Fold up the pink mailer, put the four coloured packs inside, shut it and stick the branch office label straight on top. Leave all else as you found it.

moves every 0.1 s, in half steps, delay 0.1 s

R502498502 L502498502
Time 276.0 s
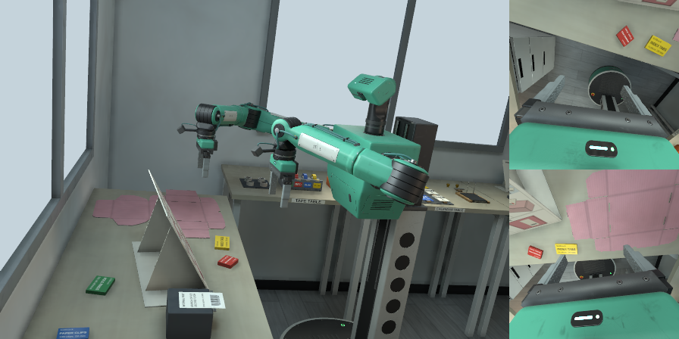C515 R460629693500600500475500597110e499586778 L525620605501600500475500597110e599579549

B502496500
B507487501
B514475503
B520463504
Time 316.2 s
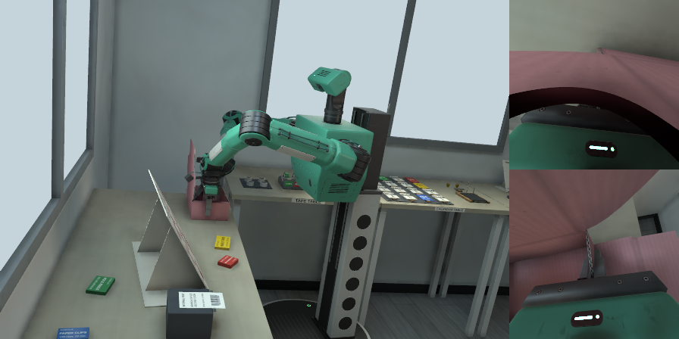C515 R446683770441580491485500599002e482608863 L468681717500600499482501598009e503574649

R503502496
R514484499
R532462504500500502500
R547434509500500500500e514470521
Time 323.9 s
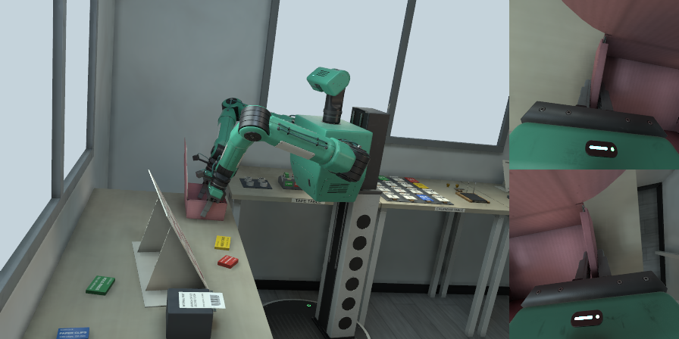C515 R453680771462592494484500599013e480592859 L463682716462592493484501599013e504571652

R488494500502500533500 L488494498488502530500
R495492505513500519500 L497492495481502513500
R497496506517500509500 L501496494483500503500
R498502502 L501502496
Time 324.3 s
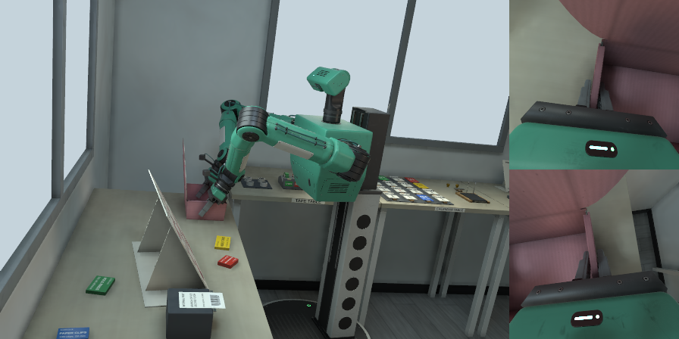C515 R451679772446584497483493598014e479595858 L461681715448584485484508598013e502572655

R500508500 L502510498
R502516500 L502518498e493524503
R502524500 L502524498498500500497e492534497
R500528500504502501506 L502530498e491542494
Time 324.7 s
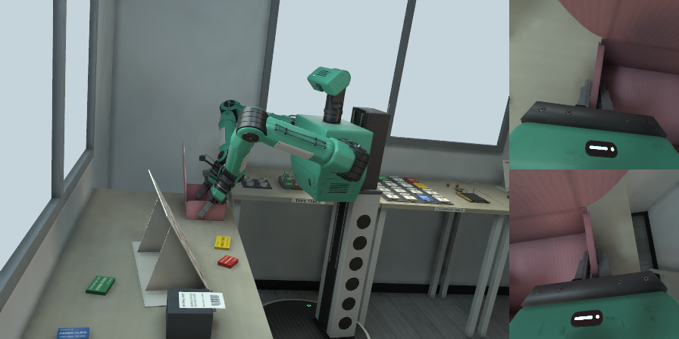C515 R451681772446584499484491598015e478595857 L461682715448584484484509598014e501573656

R498532500 L500534498e488546498
R498536500 L498538498e488540510
R498538500 L496540497
R496536501 L496538497494500509500
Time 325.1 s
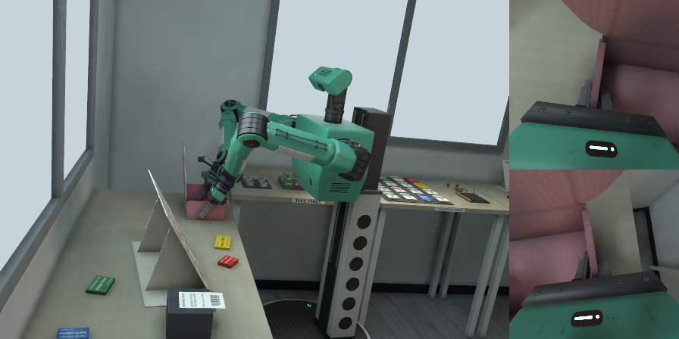C515 R452682772449586498483492598015e477595856 L461683715451586485484509598014e501577653

R494534501504502513511 L496538497494500509512
R494534499502502513500 L496536499496500511500
R494522499498502512520 L494524499500500512512
R494502499496502511500 L494504501501498514500
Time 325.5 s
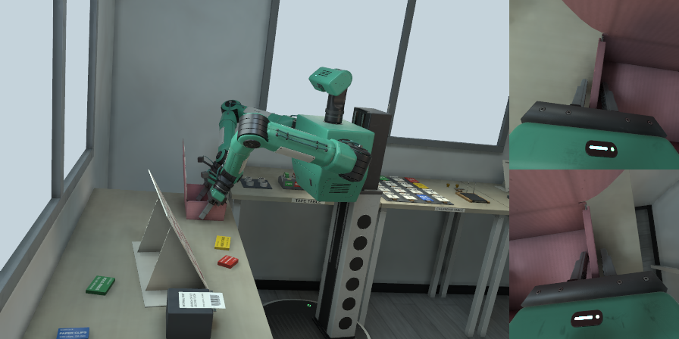C515 R452682771450587496482494598035e478596857 L461683716452587486485507599035e501578653

R494492499497504514500 L494494499499498514500
hold
hold
hold
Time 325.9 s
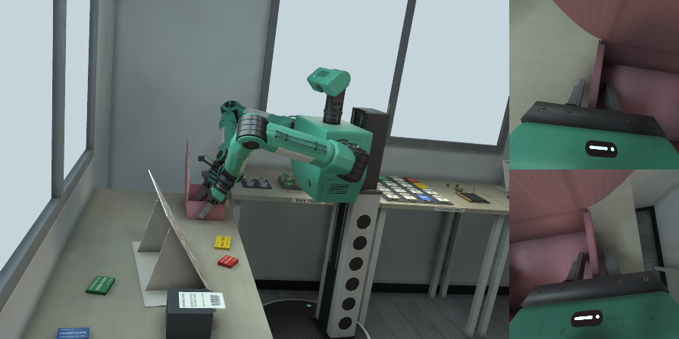C515 R451681771448585495483496598036e479596859 L461682716449585488484505599036e502578651

hold
R500480500 L500478498
R500456500 L500452498e510464500
R500426500e510460510 L500420498e519442495
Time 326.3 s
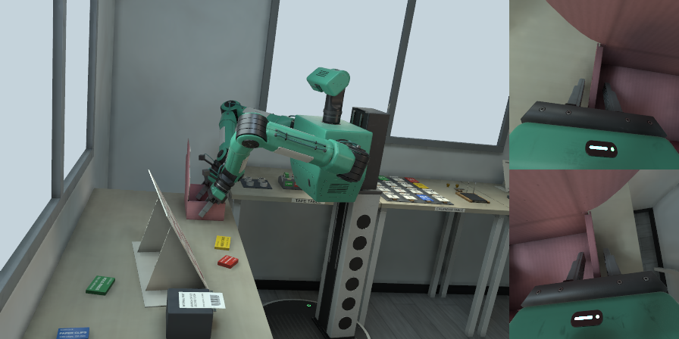C515 R451678771447584495484495599036e479596859 L460679716448585487484505599036e502576651

R502408502e518452515 L505402497500498502510e527434487
R505402505500500500500e525452521 L511412484504488499500e531444475
R510408512501500494500 L516442470509478496524
R524428537503498484500 L517476460511472494500
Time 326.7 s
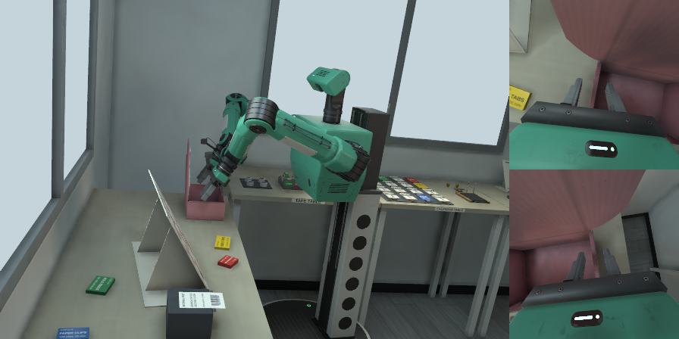C515 R452657773447585495484495599036e485584864 L462660713450585485476503597060e509562646

R542454560504496476500 L520504455512468492510
R553480577503496470500 L524518456512466490500
R558496584504494466500 L525518454512466490506e511516463
R560504586506494467500 L525516454512466490500e513512462
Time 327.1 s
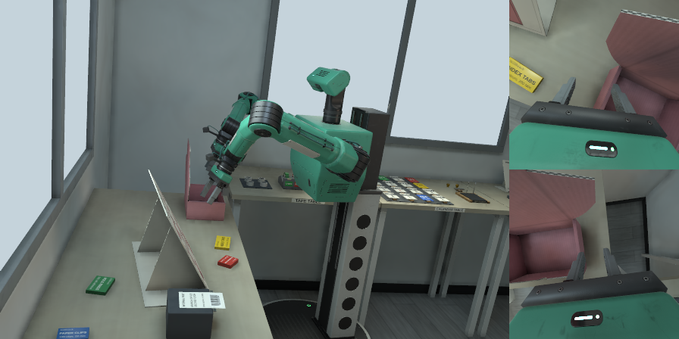C515 R460651786463593496480496598036e497585876 L466662705459589482456497590076e511564639

R562504586506494467500 L525512452514466490503e518512459
R560504584506496467500 L525510452514466492500e520514455
R558504582506496467500 L525508452512464492500
R549502568505496470500 L525506452512466490500
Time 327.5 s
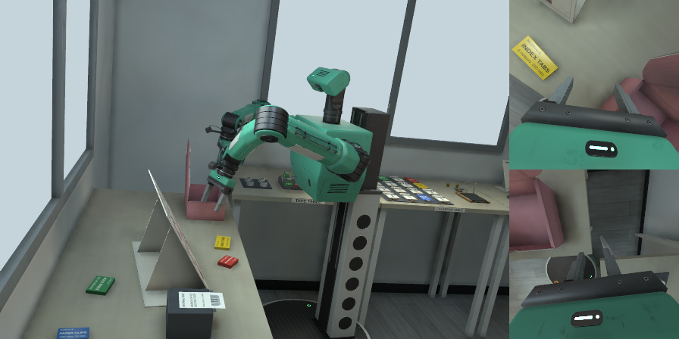C515 R473651804487599498475499597036e516594889 L471664695469593482434493575079e516566630

R537502552504496478500 L523504451514466490503
R520500526502498488500 L523502451514466490500
L525502452512466490500
L527502452512466490500e534506457
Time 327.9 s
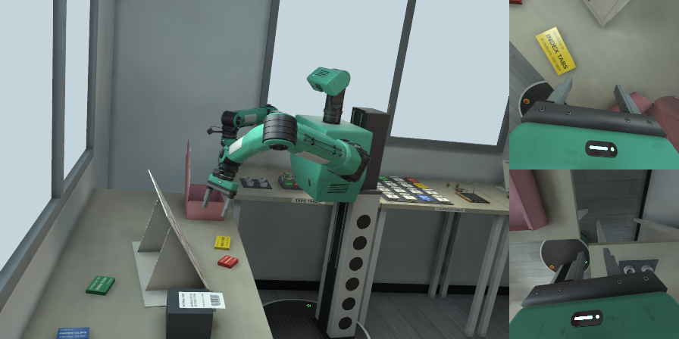C515 R479651813500600499472501596036e526600894 L476665685481597485416492554082e522569619

L527502452512466490500
L525500454512466492500
L525500454512466492500
L525500452514466490500
